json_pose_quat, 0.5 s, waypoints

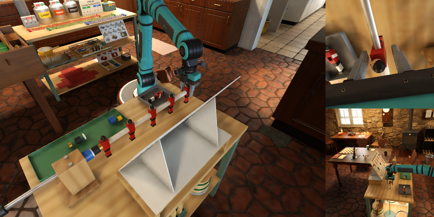R 644 283 125, 0 0 -100, 70 71 0, 47. Base. Camera 1393 177 672, -75 -2 -66, -2 100 0
{"arm": {"position": [0.644, 0.283, 0.125], "rotation": [0.001, -0.378, -0.926, 0.000], "gripper": 0.047}, "base": [0.000, 0.000, 0.000]}

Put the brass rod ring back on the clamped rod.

{"arm": {"position": [0.647, 0.276, 0.165], "rotation": [-0.001, -0.378, -0.926, 0.000]}, "base": [0.000, 0.000, 0.001]}
